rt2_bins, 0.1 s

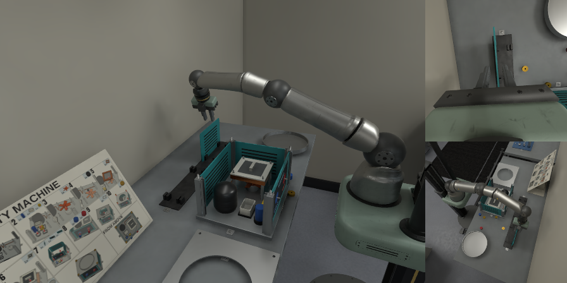R 749 -166 196, 1 -37 -93, -100 -2 0, 28. Base. Camera 174 906 671, 42 -79 -44, -90 -44 -5

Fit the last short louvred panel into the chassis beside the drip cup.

0 127 128 124 128 128 128 191 128 128 128
